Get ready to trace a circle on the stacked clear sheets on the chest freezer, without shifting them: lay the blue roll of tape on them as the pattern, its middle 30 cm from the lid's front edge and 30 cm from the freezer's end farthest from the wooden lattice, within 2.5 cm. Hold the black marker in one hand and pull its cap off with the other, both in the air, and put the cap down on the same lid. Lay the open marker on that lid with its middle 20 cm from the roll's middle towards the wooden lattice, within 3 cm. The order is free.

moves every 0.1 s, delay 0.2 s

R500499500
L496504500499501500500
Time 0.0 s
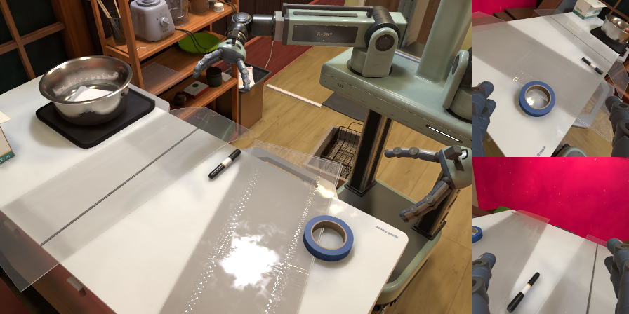C543 R487650499476522405405475518126t500425646i512574647m488574647e527637555 L583652398417555513497473596126t500575645i512426647m488426647e642623414

L490511501496502500500
L480521503493504500500
L471532504489506500500
L464542506486508500500
L461548506484510500500
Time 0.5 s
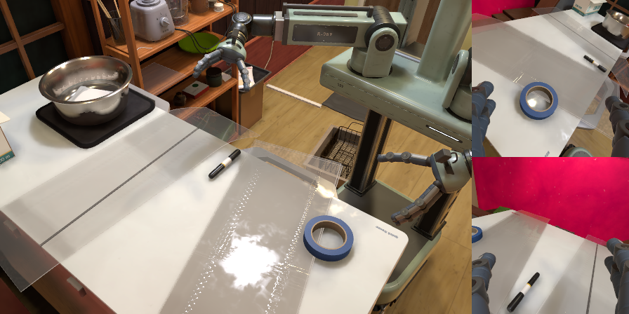C543 R487650499476522405405475518126t500425646i512574647m488574647e527637555 L577659399418556512501479598126t500575645i512426647m488426647e637628414

L462551507483510499500
L466552506484509499500
L472546506486508499500
L480538505488507500500
L488526503492505500500
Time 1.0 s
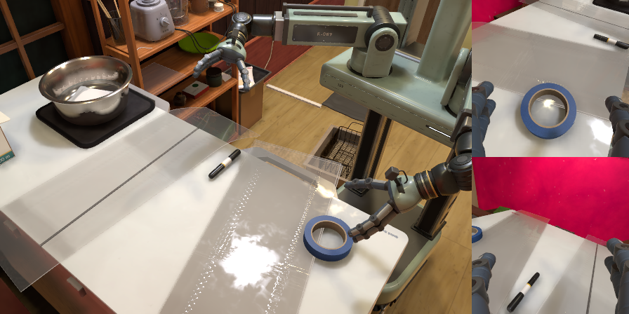C543 R487650499476522405405475518126t500425646i512574647m488574647e527637555 L562680402420559510515502599126t500575645i512426647m488426647e624643417

hold
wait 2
L500499500
hold
hold
L500498500
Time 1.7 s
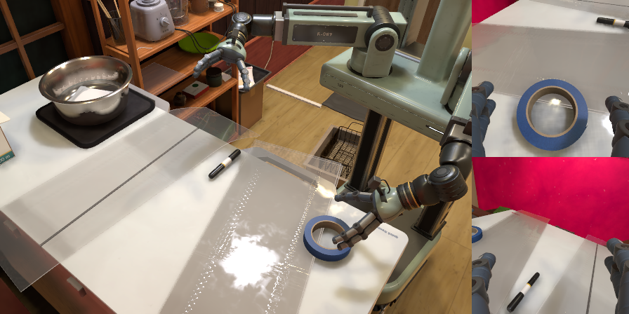C543 R487650499476522405405475518126t500425646i512574647m488574647e527637555 L559687402420560510519509598126t500575645i512426647m488426647e621648417

hold
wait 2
L497505499
L495511499
L493520499
L493525500
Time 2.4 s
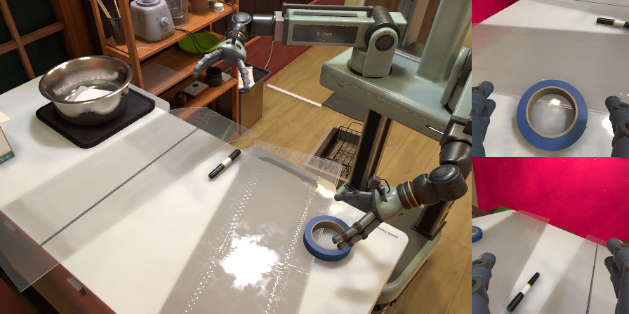C543 R487650499476522405405475518126t500425646i512574647m488574647e527637555 L558688402420560510519509598126t500575645i512426647m488426647e620649417

L494528500500499500500
L495527500
L497521500
L499515500
L500508500
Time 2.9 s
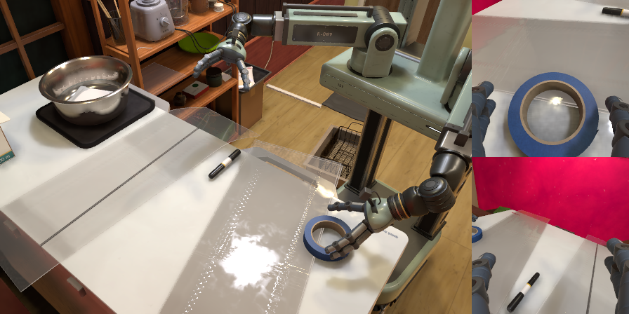C543 R487650499476522405405475518126t500425646i512574647m488574647e527637555 L555699402420560509518509598126t500575645i512426647m488426647e618658417

hold
hold
Lt500495500i500506500m500506500
Lt500488500i500512500m500512500
Lt500488500i500512500m500512500
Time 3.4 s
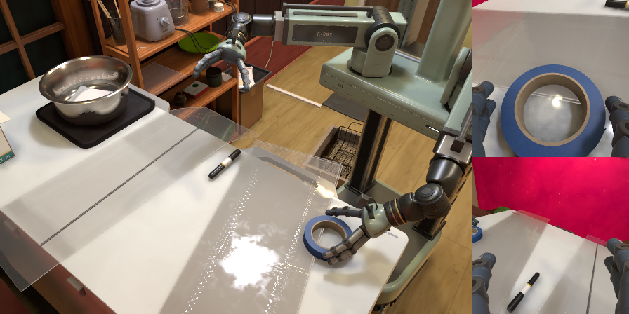C543 R487650499476522405405475518126t500425646i512574647m488574647e527637555 L555702402420560509518509598126t500574646i512427647m488427647e618659417

Lt500493500i500511500m500511500
Lt500501501i500499500m500503501
Lt500494503i500502501m500508502
Lt500486504i500506502m500511503
Lt500483504i500510502m500513503
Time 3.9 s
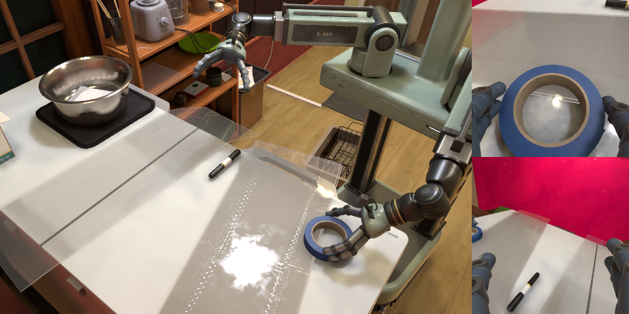C543 R487650499476522405405475518126t500425646i512574647m488574647e527637555 L555702402420560509518509598115t500569646i512438647m488435646e618659417

Lt500483502i500511501m500516502
L500496499m500519502
L499491499m500521503
L498485499t500485501i500503500m500523503
L496481500i500503500
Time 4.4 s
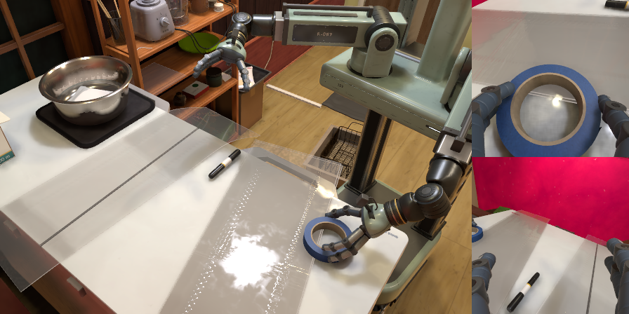C543 R487650499476522405405475518126t500425646i512574647m488574647e527637555 L555701402420560509518509598105t500564647i512451649m488432646e618658417

L496480500
L496482500
L497488499
hold
hold
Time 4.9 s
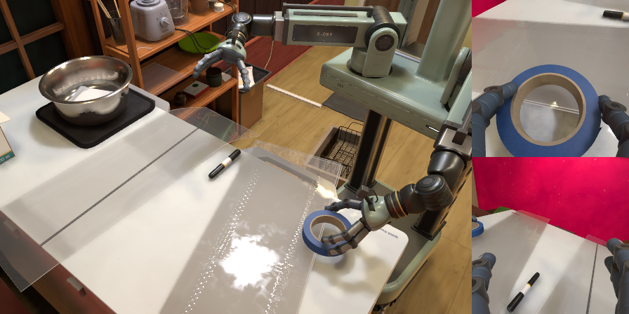C543 R487650499476522405405475518126t500425646i512574647m488574647e527637555 L554694402420560509518509598104t500564646i512453649m488432646e616653417

Lm500524503
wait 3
R498503496502501498500t500505500i500494500m500494500 L491495499
R496506492505503496500t500512500i500488500m500488500 L481492498499499500500
R493511486509505493500i500489500m500489500 L466488496
R492515482513507491500t500510499i500490499m500490499 L454487495500498500500
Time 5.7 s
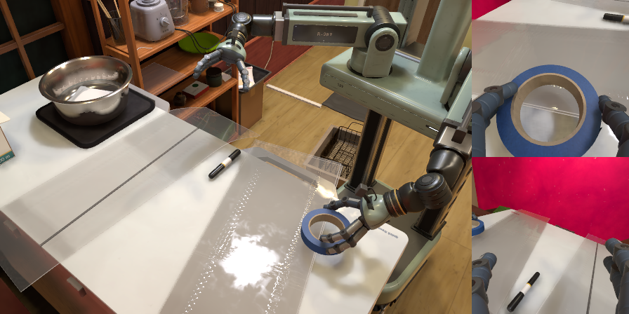C543 R487652498476525406405476519120t500431646i512567647m488567647e526637554 L551692402420560509518510598104t500564646i512453649m488433646e614652416

R491518477515509490500t500507500i500489500m500489500 L443488493500498500500
R490520475517510489500t500506500i500489500m500489500 L436491492500497500500
R491521473517511488500t500506500i500488500m500488500 L433495492500497501500
R493522472518511488500t500506500i500489500m500489500 L433500493500497501500
R495523472518511488500t500507500i500489500m500489500 L436508493500497501500
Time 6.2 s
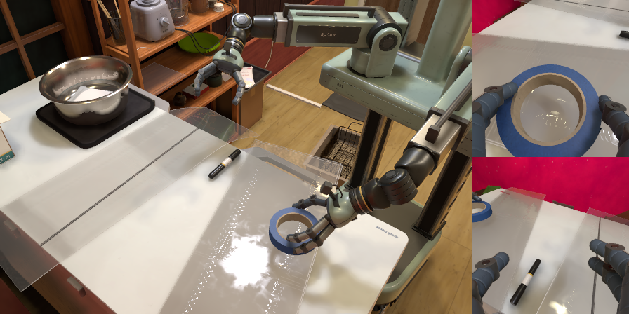C543 R482660488470549418405486527090t500443646i512550647m488550647e525632541 L527688399420560506515510598104t500564646i512453649m488433646e593649413

R496523472518510488500t500508500i500488500m500488500 L442516494500497500500
R498523473517511487500t500509500i500488500m500488500 L453523495500497500500
R500524474517511487500t500509500i500488500m500488500 L466526496
R502524475518511487500t500509500i500488500m500488500 L480523497
R502525476518510488500t500509500i500495500m500495500 L490518499
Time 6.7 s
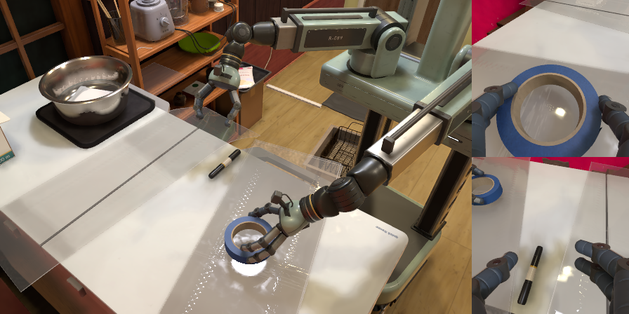C543 R481672477470573439408495539061t500455646i512534647m488534647e523629522 L503696396420560503511510599104t500564646i512453649m488433646e571655410

R504525477518510488500t500512500i500495500m500495500 L496511500
R505526479518510488500t500512500 L499506500
R507527483517510487500t500502499i500496499m500496499 L501502500
R507527486517510488500t500511497i500490497m500490497 Lm500525503
R507524490515509489500t500504499i500497499m500497499 L501499500
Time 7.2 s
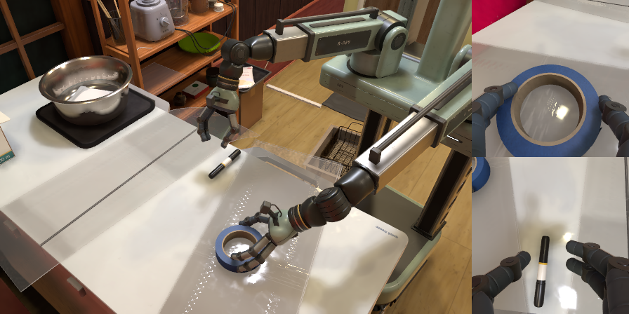C543 R482684468478591465415500552039t500469646i512525647m488525647e518630501 L500701396420560503511510599104t500564646i512453649m488433646e568660409

R506520493513507491500t500512498i500494499m500494499
R505514496509505494500t500500501i500505501m500505501
R503509498505503496500i500505501m500505501
hold
Rt500498501 Lt500489502m500519503
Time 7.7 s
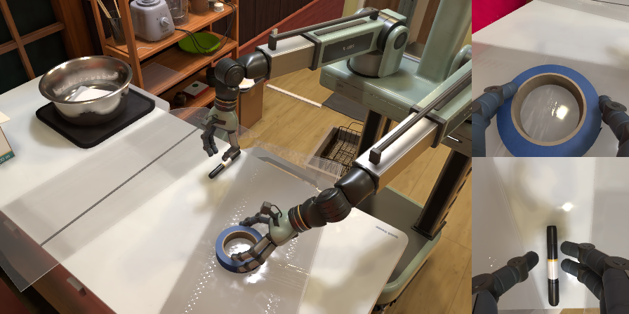C543 R485692465487598483420500561030t500476645i512523646m488523646e514633489 L500701396420560503511510599104t500564646i512453649m488433646e569660409

Lt500496501m500506502
R501499500 Lt500501500i500499500m500499500
Lt500503500i500496500m500497500
Lt500505500i500494500m500495500
Lt500508500i500482500m500493500
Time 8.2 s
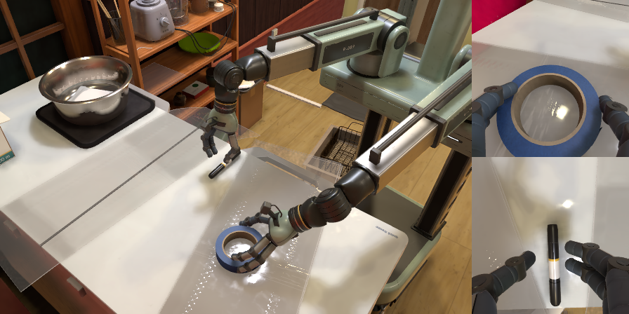C543 R485693465488598484421500561034t500474646i512525646m488525646e514634489 L500701396420560503511510599107t500566646i512453649m488431645e569660409

Lt500508499i500482499m500496500
Lt500504499i500482498m500500501
Lt500501500i500489498
hold
hold
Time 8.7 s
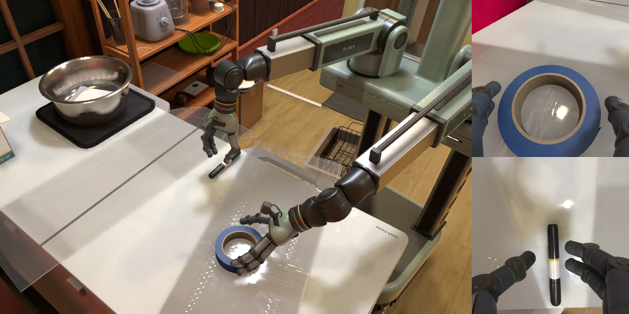C543 R485693465488598484421500561034t500474646i512525646m488525646e514634489 L500701396420560503511510599126t500574645i512430648m488426646e569660409

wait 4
R500498500
hold
hold
hold
R501504501 L500494500
R502510501501501500500 L500488500500499500500
R502517502 L501481501502499499500
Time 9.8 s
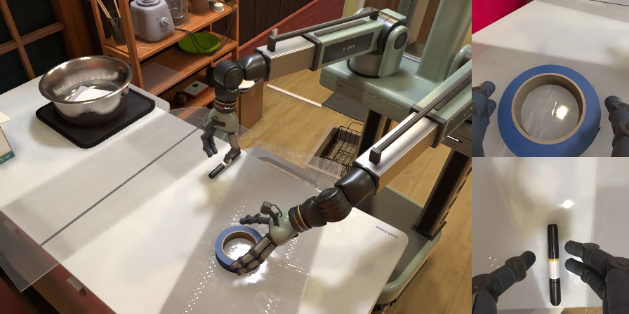C543 R485692465488598484421500561034t500474646i512525646m488525646e514634489 L500701396420560503511510599126t500575646i512427647m488426646e569660409

R502522502 L501477502504498498500t500495500i500505500m500507501
R502523501 L502475504508498497500t500488500i500511500m500513501
R501520501 L502475507511497496500i500510499m500512500
R501515500 L503478510513496494500t500490499i500510499m500510499
R500510500t500505500i500496501m500496501 L503480513515495493500t500493499i500510499m500510499
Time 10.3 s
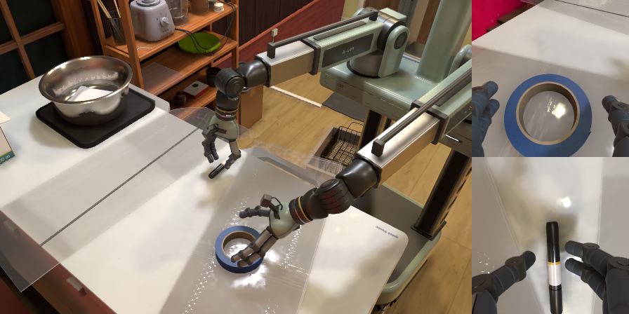C543 R486701466488598485421500562034t500474646i512525646m488525646e514641489 L501693397421562505508503600114t500566646i512435648m488436648e568651409

L504483516516495493500t500494500i500511500m500511500
Rt500505500i500495500m500495500 L505484518516495493500t500494500i500512500m500512500
R501500500t500505500i500494500m500494500 L506487519516495493500t500493500i500512500m500512500
Rt500505500i500494500m500494500 L506488519516495493500t500492500i500512500m500512500
Rt500505500i500494500m500494500 L506490520517495493500t500492500i500512500m500512500
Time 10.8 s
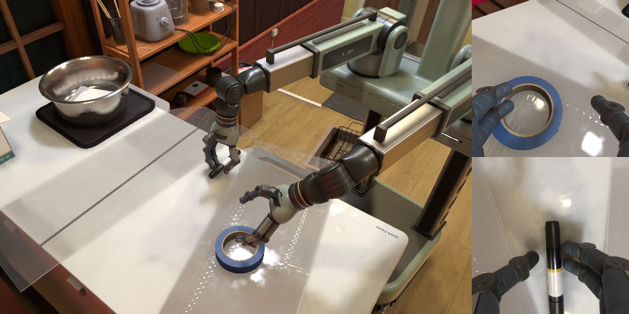C543 R486704466488598485421500562025t500479646i512521647m488521647e514643489 L502685403427567514500480598087t500556646i512451647m488452647e567642410

Rt500505500i500494500m500494500 L505490520516495493500t500492500i500512500m500512500
Rt500505500i500494500m500494500 L505491519515496494500t500491500i500512500m500512500
Rt500501499i500499499m500498499 L504493516512496495500t500491500i500510500m500506500
Rt500512495i500491496m500491496 L503496511509497496500t500489500i500505500m500505500
Rt500523488i500483492m500483492 L502497507t500488500i500504500m500504500
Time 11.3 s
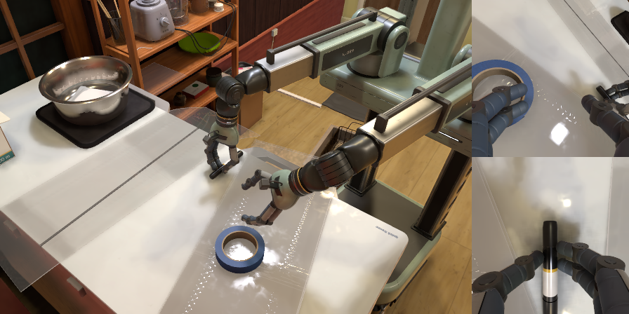C543 R486704466488598485421500562013t500484646i512514648m488515648e514643489 L505681412433570525490459590057t500543646i512469647m488469647e566638412

Rt500530483i500477489m500477489 L501498504503500499500t500488500
Rt500528484m500477489 Lt500494499i500508499m500507499
Ri500477489m500476488 Lt500496500i500501500m500501500
hold
hold
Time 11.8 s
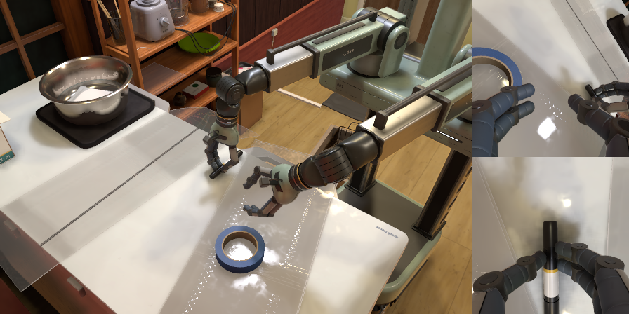C543 R486705466488598485421500562009t500487644i512513646m488514647e514643489 L505681414434570528487453587036t500529645i512476646m488476646e566638412

R500494500499501499500 L503495503503499499500
R500487498497501498500 L505491507506498497500
R500478494493502496500 L508484512511496495500
R500471488490502494500 L509480517515495494500
R500466480486503491500 L510478522518495493500
R500463473483504489500 L509479525519495492500
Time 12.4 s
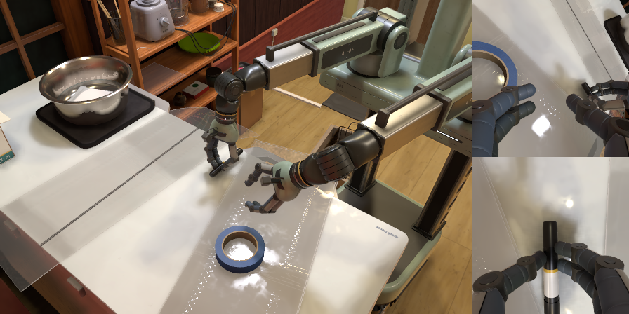C543 R486700465491598480422505563009t500487644i512513646m488514647e512639490 L507678417436570532483446582036t500527646i512475647m488475647e567635413

R500464465481505488500 L507482524518495492500
R500467461480505487500 L504486522516495493500
R500470457480505487500 L502492516512496495500
R500473456480505487500 L500497511508498496500
R500476455480505488500 L499499506
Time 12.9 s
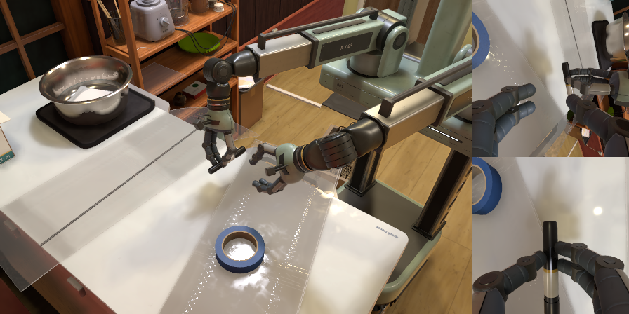C543 R486685451504590456430534562009t500487644i512513646m488514647e504631490 L510670427440566545470430564036t500527646i512475647m488475647e567631415

R501478456481505488500 L499499502502500499500
R501482461483504489500 L500499501
R501485468486503491500
R501490478491502494500
R501494487494501497500
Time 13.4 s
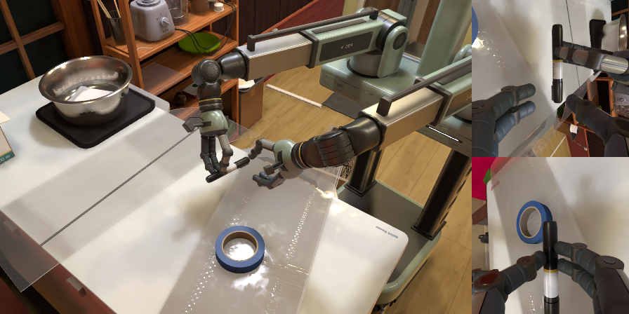C543 R487676431515573433442562554009t500487644i512513646m488514647e498632485 L510670430441565548467427560036t500527646i512475647m488475647e566631415

R501497494
hold
hold
hold
L497502502501500500500
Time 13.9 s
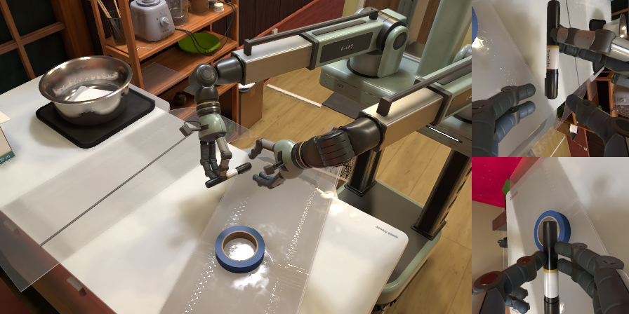C543 R487674427517567428446568550009t500487644i512513646m488514647e498633484 L510670430441565548467427560036t500527646i512475647m488475647e566631415

L493505505502500499500
R500499500 L488509509502500498500
Rt500526486m500475487 L485512511502499497500
L485513512
L487512510501500499500
L491509508501500499500
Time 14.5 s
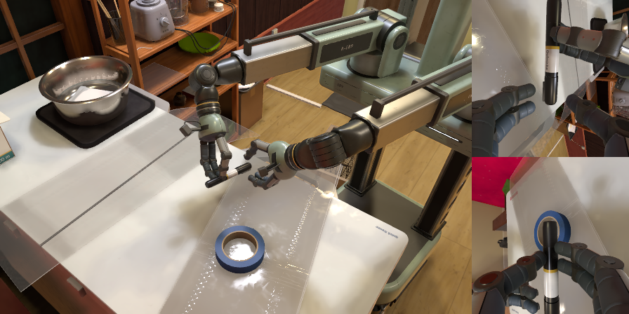C543 R487674427517567428446567550009t500487644i512513646m488514647e498633484 L506673433443566549465426558036t500527646i512475647m488475647e561634417

L494506505
hold
hold
hold
Lt500495500i500505500m500505500
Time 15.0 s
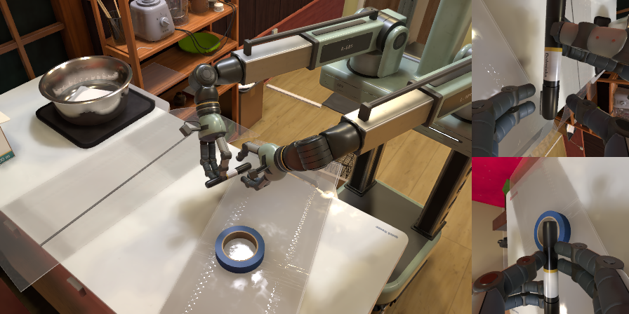C543 R487674427517567428446567550009t500487644i512513646m488514647e498633484 L502677435444566550464426557036t500527646i512475647m488475647e558637418

hold
Lt500495500i500505500m500505500
Lt500495500i500505500m500505500
Lt500495500i500505500m500505500
Lt500495500i500505500m500505500
Lt500495500i500505500m500505500
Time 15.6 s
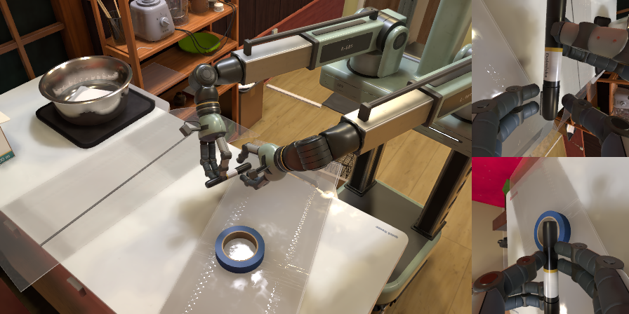C543 R487674427517567428446567550009t500487644i512513646m488514647e498633484 L502677435444566550464426557023t500521646i512481647m488481647e558637418

L500499501t500495498i500504499m500504499
Lt500483493i500512495m500512495
Lt500473486i500521491m500521491
Lt500471484i500523489m500523489
L501499500t500471484i500524489m500524489
Lt500472485
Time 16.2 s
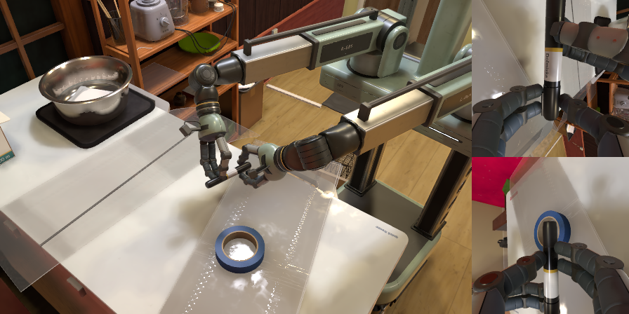C543 R487674427517567428446567550009t500487644i512513646m488514647e498633484 L502677435443566550464426557015t500516645i512484647m488484647e558637419

hold
hold
hold
R499499500 L502499500
R498499499 L503499501
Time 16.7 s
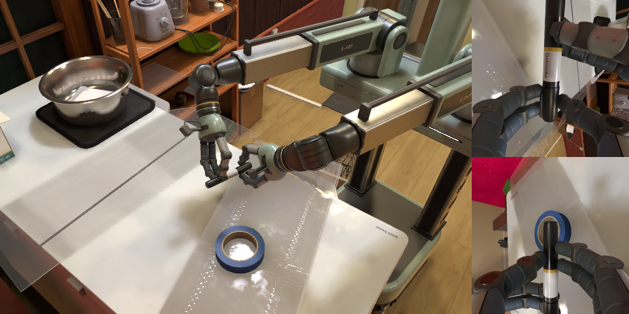C543 R487674427517567428446568550009t500488644i512513647m488514647e498633484 L502677436443565550465426557013t500515644i512484646m488485646e558637419

R497498498t500524487i500476488m500474487 L504499503
R495498496 L506500504
R492497494 L509500507
R490497492 L510500508
R491498492 L510500508
R492498493 L509500507
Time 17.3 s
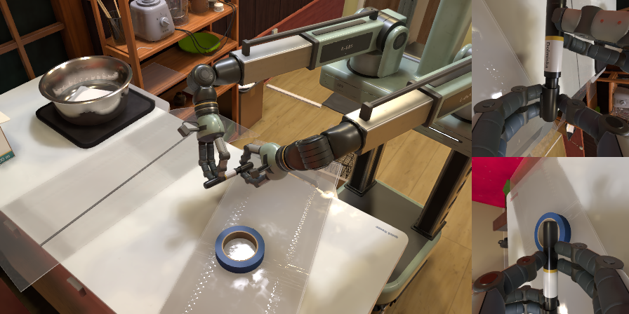C543 R485673425517567428446568550009t500487644i512513646m488514647e495633482 L504677437443566550464426557012t500514644i512485646m488486646e560637420

R494498495 L507500506
R496498497 L505500504
hold
hold
hold
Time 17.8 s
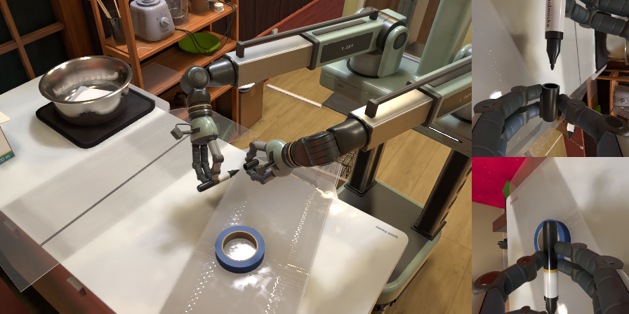C543 R482673423517567428446567550009t500487644i512513646m488514647e493633480 L507677439443566550464426557012t500514644i512485646m488486646e563637423

R497500499502500503500 L507500498498502501500
R494501497504498506500 L514501496496504502500
R489502496507496510500 L524502493493506503500
R486504496509495513500 L531504490490508504500
R483506497510494516500 L537505487488509505500
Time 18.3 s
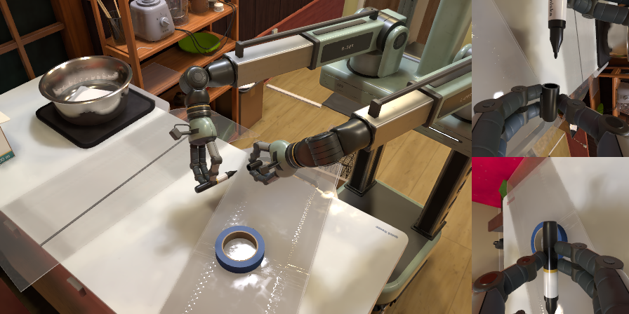C543 R480674422514571431441562551009t500487644i512513646m488514647e492631478 L511678438444567549468428562012t500514644i512485646m488486646e566637422

R481509497511493518500 L540506485486510506500
R481510497512493519500 L542506483486511506500
R481511498513493519500 L543507482486512506500
R481512499513493519500 L543508481486512506500t500474486
R481513499513493519500 L542508481485511506500
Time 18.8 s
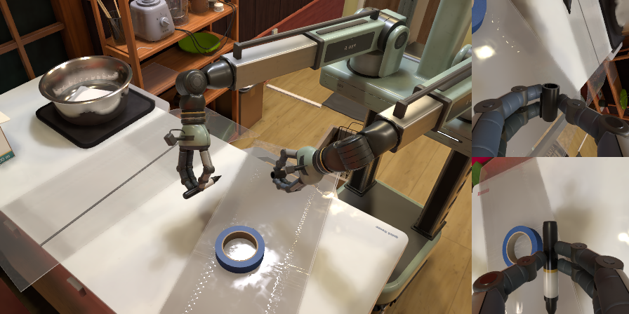C543 R471678421501583445423535553009t500487644i512513646m488514647e491629469 L528681432445571544484440578012t500514644i512485646m488486646e582638421

R482514499513492520500 L542508481485511506500
R483515500512492520500 L542509481485511505500
R484515499512492519500 L542510481486512505500
R485516499512493519500 L541511481486512505500
R486517500513493519500 L540513481486511506500
